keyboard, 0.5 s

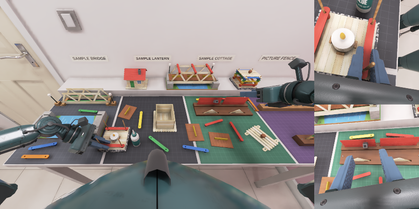R 374 302 355, -16 64 75, 98 0 21, 44. L -222 482 219, 72 69 1, 0 1 -100, 13. Base. Head 0 46. Camera 514, 0 72 69, 100 0 0

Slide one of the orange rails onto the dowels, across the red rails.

R> d9 f6 w4 L> a4 r11 z15
